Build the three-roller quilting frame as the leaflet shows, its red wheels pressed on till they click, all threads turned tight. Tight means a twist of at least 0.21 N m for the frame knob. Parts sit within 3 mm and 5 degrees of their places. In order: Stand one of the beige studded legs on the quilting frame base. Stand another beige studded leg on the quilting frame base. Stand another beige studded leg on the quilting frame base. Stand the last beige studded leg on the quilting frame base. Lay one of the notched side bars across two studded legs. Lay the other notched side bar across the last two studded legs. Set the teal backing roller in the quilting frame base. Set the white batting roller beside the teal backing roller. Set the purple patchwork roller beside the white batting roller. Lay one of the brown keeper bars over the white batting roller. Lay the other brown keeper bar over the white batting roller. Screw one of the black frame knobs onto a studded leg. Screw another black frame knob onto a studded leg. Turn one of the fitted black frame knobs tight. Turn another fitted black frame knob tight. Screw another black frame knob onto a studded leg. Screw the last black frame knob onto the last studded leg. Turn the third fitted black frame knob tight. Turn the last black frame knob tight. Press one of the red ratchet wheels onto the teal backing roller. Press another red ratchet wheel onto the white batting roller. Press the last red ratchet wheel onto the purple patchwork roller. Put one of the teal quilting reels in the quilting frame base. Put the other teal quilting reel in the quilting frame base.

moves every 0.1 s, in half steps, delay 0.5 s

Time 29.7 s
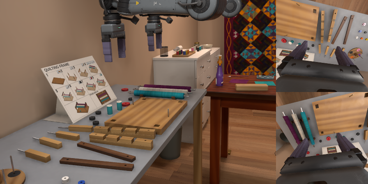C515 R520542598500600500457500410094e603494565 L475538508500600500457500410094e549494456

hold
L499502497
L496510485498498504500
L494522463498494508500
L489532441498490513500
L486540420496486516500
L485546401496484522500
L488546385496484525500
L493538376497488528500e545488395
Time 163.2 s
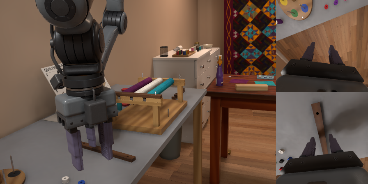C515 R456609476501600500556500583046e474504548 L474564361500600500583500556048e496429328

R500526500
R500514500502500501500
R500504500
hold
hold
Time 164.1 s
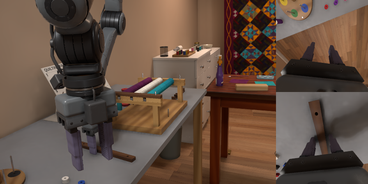C515 R456617476500600500556500583046e473504543 L474564361500600500583500556048e496429328

R500500500500500500460
hold
R500500500500500500464
hold
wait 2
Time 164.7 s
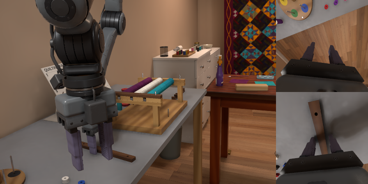C515 R456617476500600501556499583046e473504543 L474564361500600500583500557048e496429328

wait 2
R501474503
R503448508
R512430526
R522420545500498500500
R528416556
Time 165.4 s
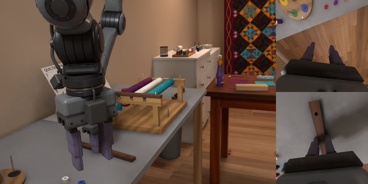C515 R456617476500600500556499583023e473504543 L474564361500600500583500556048e496429328

R528418561500498500500
R530418562500496500500
R529418563
R529418563501498498500
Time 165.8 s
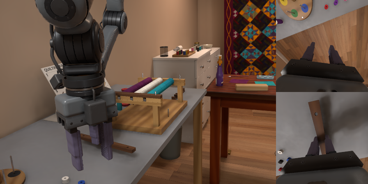C515 R457607478500600500556500583023e475503552 L473564361500600500583500556048e496429328

R531420564501496498500
R534424571
R536432576502498501500
R538442581500496500500e496422585
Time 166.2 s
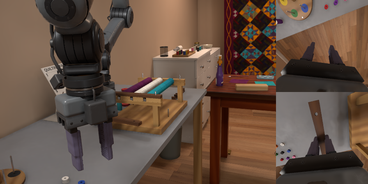C515 R463588491500600500554500584023e482497571 L474564361500600500583500557048e496429328

R540452587500496500500e470408588
R544462591500496500500e452396583
R543472593e455398569
R546484597500498500500
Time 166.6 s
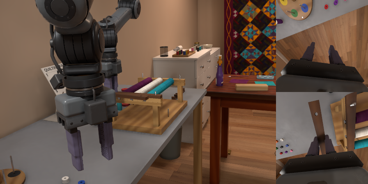C515 R470570505500600500552500585023e491487587 L474564361500600500583500557048e496429328

R544492600500498500500
R542498599500498500500
R543504597502496501500
R543508597
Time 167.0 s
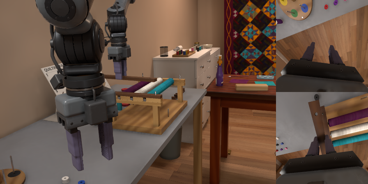C515 R480559524500600500550500587023e485467606 L474564361500600500583500557048e496429328

R545508598500498500500
R546510597500498500500
R544514596500496500500
R544516596
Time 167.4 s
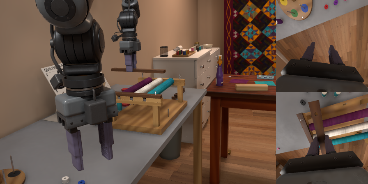C515 R490557546500600500549500587023e482447616 L474564361500600500583500556048e496429328

R544518596501498498500
R545520594501498498500
R543522593500496500500
R538524581
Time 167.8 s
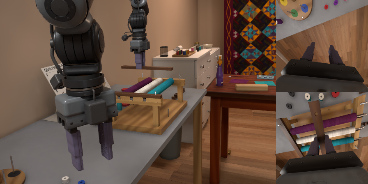C515 R501559567500600501547500588023e481435619 L473565361500600500583500556048e496429328

R531526564
R519526538
R509524518
R502518505
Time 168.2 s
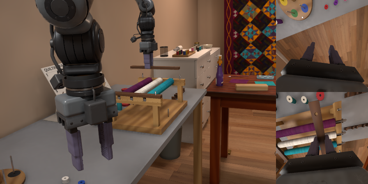C515 R511563588500600500545500590023e481431620 L474564361500600500583500556048e496429328

R499510502
hold
hold
R500500500
